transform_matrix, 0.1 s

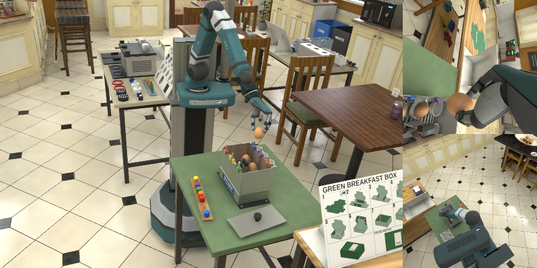R 533 202 279, 47 -27 -84, 50 87 0, 18, tips 15 24 124, 15 69 125, 7 44 63. Base. Camera 1813 -311 1033, -85 17 -51, 17 98 5
matrix: -0.730 0.496 0.470 0.533 0.418 0.868 -0.266 0.202 -0.540 0.002 -0.842 0.279; gripper: 0.018; thumb: 0.015 0.024 0.124; index: 0.015 0.069 0.125; middle: 0.007 0.044 0.063
base: 0.000 0.000 0.000

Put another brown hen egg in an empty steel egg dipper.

matrix: -0.690 0.569 0.447 0.581 0.479 0.822 -0.307 0.169 -0.543 0.002 -0.840 0.291; gripper: 0.003; thumb: 0.016 0.033 0.122; index: 0.016 0.060 0.123; middle: 0.007 0.044 0.064
base: 0.000 0.000 0.001
